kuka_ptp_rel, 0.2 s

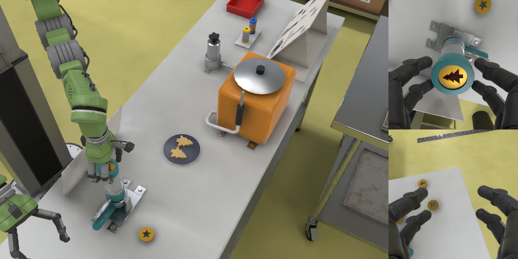R joints 14 -14 76 62 35 -86 105, 668 -308 275, 79 -3 -61, -5 -100 0, 66, tips 18 -41 147, 18 41 147, -18 41 147, -18 -41 146. L joints -26 35 53 26 118 149 -98, 587 -50 227, 0 0 -100, 46 -89 0, 55, tips 18 35 146, 18 -36 147, -18 -36 147, -18 35 146. Torso joints 766. Base. Camera 1144 -365 1187, -38 48 -80, 78 62 0

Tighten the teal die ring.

R: PTP_REL {A1 0.01, A2 0.08, A3 -0.04, A4 -0.07, A5 0.00, A6 0.01, A7 -0.01}
R: GRIP(66.3)
L: PTP_REL {A1 -0.08, A2 0.55, A3 -0.43, A4 -0.36, A5 -0.15, A6 -0.16, A7 7.12}
L: GRIP(55.3)
